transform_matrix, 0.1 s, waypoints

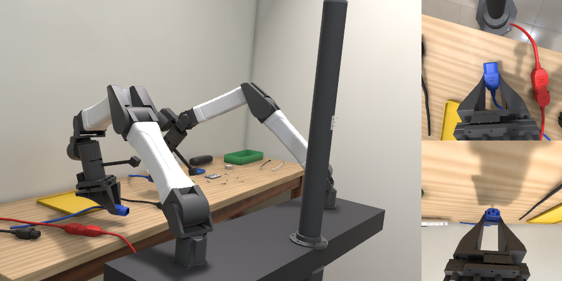R 602 -105 58, 60 16 -79, -17 98 7, 29. L 452 178 42, -20 -14 -97, -46 89 -4, 29. Camera -497 936 439, 63 -76 -15, -76 -64 7
right matrix: -0.784 -0.170 0.597 0.602 -0.092 0.983 0.159 -0.105 -0.614 0.069 -0.786 0.058; gripper: 0.029
left matrix: -0.868 -0.455 -0.198 0.452 -0.435 0.890 -0.140 0.178 0.240 -0.036 -0.970 0.042; gripper: 0.029

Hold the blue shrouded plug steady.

right matrix: -0.796 -0.173 0.580 0.599 -0.054 0.975 0.217 -0.095 -0.603 0.142 -0.785 0.071; gripper: 0.019
left matrix: -0.901 -0.403 -0.161 0.449 -0.380 0.911 -0.159 0.176 0.211 -0.082 -0.974 0.056; gripper: 0.019
